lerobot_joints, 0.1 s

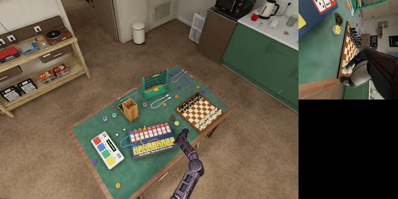R joints 95 76 -122 67 43 -53 40, 424 -674 108, -34 -53 -78, 84 -54 0, 12, tips 13 22 105, 13 57 105, 6 37 62, -8 34 55, -18 34 49. Torso joints 604. Base. Camera 105 -57 1472, 49 -33 -81, -55 -83 0
{"j1.pos": 94.8, "j2.pos": 76.4, "j3.pos": -121.8, "j4.pos": 67.2, "j5.pos": 42.8, "j6.pos": -52.5, "j7.pos": 40.3, "grip.pos": 15, "thumb_x.pos": 13.0, "thumb_y.pos": 21.7, "thumb_z.pos": 104.7, "index_x.pos": 12.6, "index_y.pos": 56.9, "index_z.pos": 105.5, "middle_x.pos": 5.5, "middle_y.pos": 36.5, "middle_z.pos": 62.0, "ring_x.pos": -8.4, "ring_y.pos": 34.2, "ring_z.pos": 55.0, "little_x.pos": -18.5, "little_y.pos": 33.6, "little_z.pos": 49.3, "t1.pos": 604.3, "forward.pos": 0.0, "left.pos": 0.0, "turn_left.pos": 0.0}

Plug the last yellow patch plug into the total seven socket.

{"j1.pos": 94.6, "j2.pos": 76.3, "j3.pos": -121.9, "j4.pos": 66.8, "j5.pos": 43.1, "j6.pos": -52.1, "j7.pos": 40.1, "grip.pos": 15, "thumb_x.pos": 12.9, "thumb_y.pos": 21.8, "thumb_z.pos": 104.7, "index_x.pos": 12.5, "index_y.pos": 57.3, "index_z.pos": 105.4, "middle_x.pos": 4.7, "middle_y.pos": 36.7, "middle_z.pos": 62.4, "ring_x.pos": -8.4, "ring_y.pos": 34.2, "ring_z.pos": 55.1, "little_x.pos": -18.3, "little_y.pos": 33.6, "little_z.pos": 49.4, "t1.pos": 604.3, "forward.pos": -18.1, "left.pos": 49.6, "turn_left.pos": 4.5}
